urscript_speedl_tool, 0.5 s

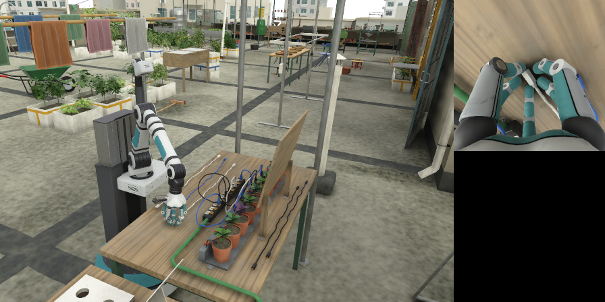R -229 965 1342, -7 99 -15, 42 16 89, 30, tips 0 -24 147, 22 -7 147, 13 18 146, -14 18 146, -22 -7 147. Base. Camera 983, 1 40 92, 100 -3 0

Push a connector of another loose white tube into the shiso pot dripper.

speedl(in_tool([0.000, 0.000, 0.000, 0.00, 0.00, 0.00]), a=5)
rq_move(211)
set_thumb([0.000, 0.000, 0.000])
set_index([-0.017, 0.005, 0.000])
set_middle([-0.001, -0.001, -0.002])
set_ring([0.003, -0.002, -0.001])
set_little([0.017, 0.005, 0.000])
set_base([0.000, 0.000, 0.000])
